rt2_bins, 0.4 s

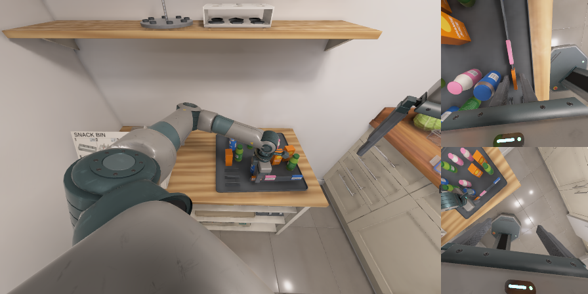R 515 -87 456, 0 0 -100, 0 -100 0, 128. L 531 213 50, 0 0 -100, -70 -72 0, 30. Base. Head 45 47. Camera 113 57 716, 48 48 -73, 71 -71 0

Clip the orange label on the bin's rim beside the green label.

0 128 128 128 128 128 128 0 128 128 128 128 128 128 243 128 128 128 128 128
